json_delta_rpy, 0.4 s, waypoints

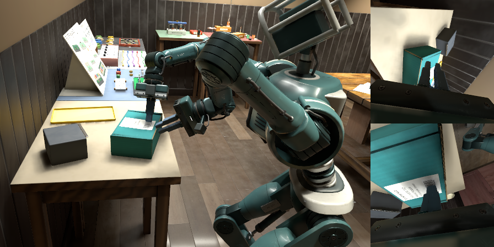R 499 -31 914, -1 48 -88, -100 -3 0, 0. L 434 86 943, 86 1 -50, 50 2 86, 10. Base. Camera 284 925 1360, 8 -90 -42, -99 -12 7

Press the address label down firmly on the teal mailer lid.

{"right": {"position": {"x": 0.1, "y": 0.0, "z": -9.0}, "rotation": {"roll": 0.0, "pitch": 0.3, "yaw": 0.1}}, "left": {"position": {"x": 0.2, "y": 0.0, "z": 0.0}}}
